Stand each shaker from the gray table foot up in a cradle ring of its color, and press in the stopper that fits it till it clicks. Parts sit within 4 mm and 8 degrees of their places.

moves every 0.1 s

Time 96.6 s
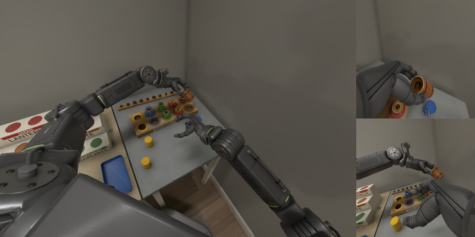C551 R498611329419559509503489599056t512505604i520573605m505573605r491534553l482533549e582615251 L510610382566567465463488408035t513486604i521438605m506439605r491464547l482465543e421584321 E522551

R444524468506482469500r500500502e475491533 L518521527520504532500
R443525468506482469500 L519523526520504532500
R444525468506482469500 L518528520520504532500
R446525469506482469500 L517535513519504531500
R453525473506482469500e459481537 L513539505518504530500
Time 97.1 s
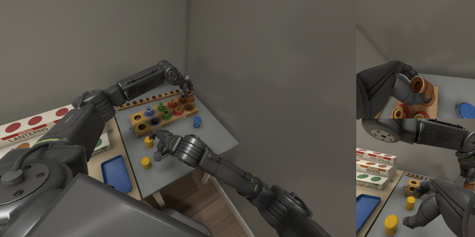C551 R475623316452588498472487595056t512505604i520573605m505573605r491534555l482533550e568612265 L515623393526595484461496408035t513486604i521438605m506439605r491464547l482465543e437580328 E522551

R464526479506482469500e467469542 L510539500516504526500
R477528486506482469500e473463541 L506532497513503520500
R488529493506482469500e475466533 L504520497508502512500
R495524496505486475500e479476522 Lt502481496i498509498m499509497
R498514498503491484500 Lt502485497i498507498m499507498
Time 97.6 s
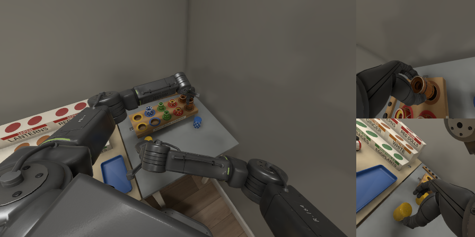C551 R466635310494600499446498584056t512505604i520573605m505573605r491534555l482533550e556600279 L517634394500600500458500409035t513486604i520438605m505439605r491464547l482465543e445582329 E522551

R500506498
hold
Lt500485497
hold
R500500499t500504500i500497500m500497500
R500507500t500506500i500495500m500495500 L499500499
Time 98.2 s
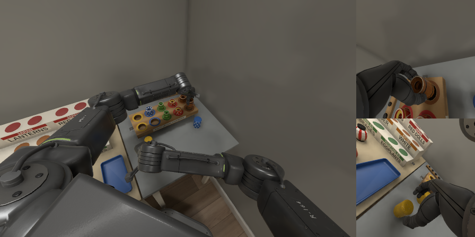C551 R466636310500600500443500582055t512505604i520573605m505573605r491534555l482533550e555599280 L517634393500600500458500409035t514486604i519437605m504439605r491464547l482465543e445582329 E522551

R500514500t500506500m500495500 L499502500501500500500
R501520500t500505500i500495500m500495500 L499504500
R501521499t500505500i500495500m500495500e499513490 L500505499
R501517499t500504500i500495500m500495500e499514488 L501504499t499485497i500508499
R500512498t500504500i500495500m500495500e498514488 L501503499
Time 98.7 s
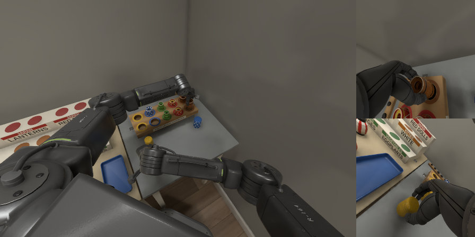C551 R466644311500600500443500582039t513513604i520565605m505565605r491534555l482533550e554602277 L517636394500600501458501409035t514486604i519437605m504439605r491464547l482465543e446583328 E522551

Rt500504500i500495500m500495500 L500505499
Rt500504500i500495500m500495500 L500509498
Rt500500501i500499500m500499500 L500512498
R501500499t501507499i499497499m500497499l500500499 L501513498
Rt501516497i499494499m500494498r500500498l501500498 L501511499
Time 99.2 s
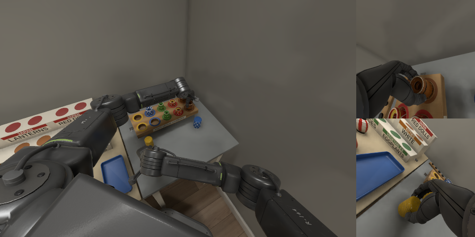C551 R466645311500600500443500582034t513515605i520561605m505561605r491534555l482533550e554605276 L517640394500600501458501409035t513486604i520438605m505439605r491464547l482465543e446585328 E522551

Rt502522494i499490498m500491497 L500509499
Rm500491497r500500498l501500498 L500505499
Rt501521494i499488497m500489496r500500498l501500498 L500503498
Ri498488497r500500498
Rr500500498l500500498
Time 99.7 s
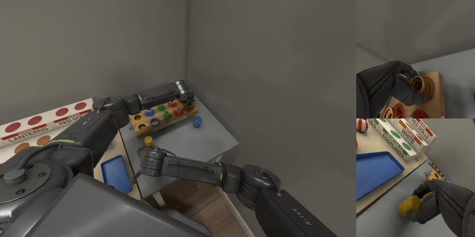C551 R466645311500600500443500582031t513517604i521560605m505561605r492534552l483533547e554605276 L517643394500600501458501409035t513486604i520438605m505439605r491464547l482465543e447586327 E522551

Rr500500498l500500498
hold
Rt502521495m500489497r500500498l500500498
hold
R500491499500500501500 Lt500492499i500504499m500504499
R500475499500501502500r500501498l500501499 L500499499t500501500i500501500m500501500
R502460499498505509500 L500498499i500499500m500499500e502496502
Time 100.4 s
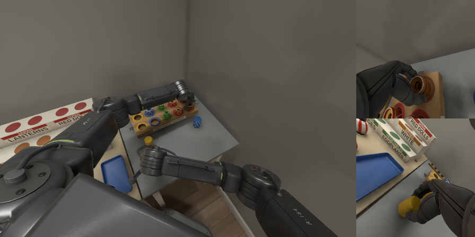C551 R466643311499600500443500582031t512517604i520560605m506560605r492534549l482533544e554604276 L517643394500600501458501409036t513487604i520437605m505438605r491464547l482465543e447586327 E522551

R504452500497510518500e519490506 L501497499t500501500i500498500m500498500
R510452503495515526500e533488506 L501490499500500499500t500501500i500497500m500497500
R518455507494518531500e541493499 L501477499499500497500t500502500i500497500m500497500
R530460515493519533500e547504486 L499465499495499491500t500508500i500492500m500491500r500500502l500501502
R542466523493519534500e551511473 L497458499489497483500t500506500r500501503l501502503
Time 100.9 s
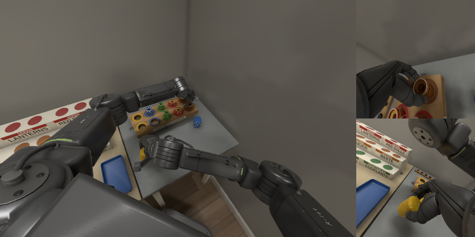C551 R470624313466594497462489592031t512517604i520560605m506560605r492535548l482534543e566601276 L517638394503600499458501409044t513490604i520433605m505433606r491464547l482465543e445583328 E522551

R552470530494519534500e551516464 L494457496485496475500r500502506l501502505
R559473534494519533500e546517459 L492459490482496471500m501497500l500501502
R561474535494519533500 L488462482482496469500r500500503l500500502
R561475535494519533500 L485464475482496469500r500500502l500500501
R561475535494519534500 L483466470481495469500
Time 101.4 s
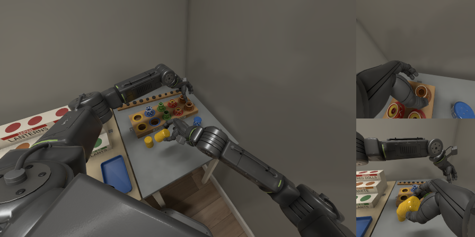C551 R491611327426568504494488599031t512517604i520560605m506560605r492535548l482534543e584608261 L514621389541589478463494407055t513494604i520427605m505427606r491466553l482467548e431582326 E522551

R560475535494520534500 L482467468481495468500r500500502l501500501
R560475535494520534500 L483468467481496468500l501500501
R560475534494520533500 L483469466481496468500l500500501
R557476533494519533500t503522494m499490497r500501499l500501499 L483469466481496469500l500500501
R555477532494519532500e500507488 L483469466481496469500l500500501
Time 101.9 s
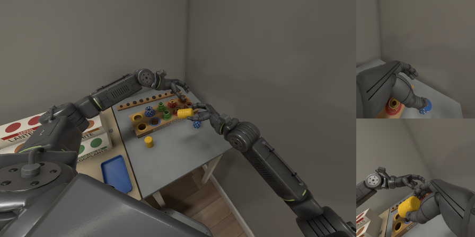C551 R515600342407528523524501597031t512517604i520560605m505560605r492535548l482534543e591611250 L508607376575554463464486408055t513494604i520427605m506427606r491466555l482467549e414585316 E522551

R539480529495517528500 L484469466481496469500
R516486526496514523500 L485470465481496468500
R498493519497510516500 L491475468482496471500e480512473
L503482472485497476500
R495499504499503504500 L510490480490498484500
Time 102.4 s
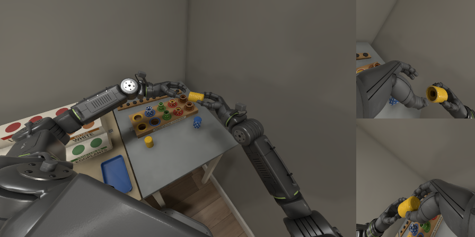C551 R523593353408501539538516591031t513517604i520560605m504560605r492536547l482535542e584616250 L504594363591509460462478410055t513494604i520427605m506427606r491466555l482467550e404588305 E522551

L511495487495499491500
hold
hold
hold
hold
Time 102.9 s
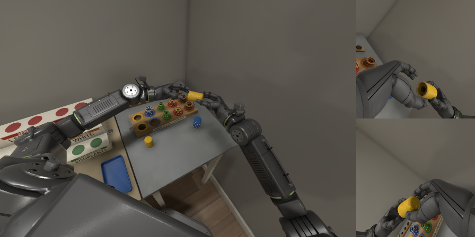C551 R522593353408500540539517590031t513517604i520560605m504560605r492536547l482535542e582616250 L506593360592500460461477411055t513494604i520427605m506427606r491466555l482467550e404591304 E522551

hold
hold
L502500499
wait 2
L501499498
Rt501522494i499489498
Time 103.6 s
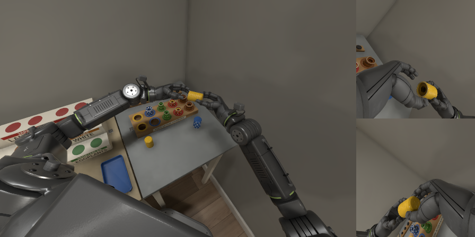C551 R522593353408500540539517590031t513517604i520560605m504560605r492536547l482535542e582616250 L507593360592500460461477411055t513494604i520427605m506427606r491466555l482467550e404591304 E522551

hold
hold
L507501495499499498500t500494500i499505500m500505500
L513502491498498496500
L517502489i500505500m500505500
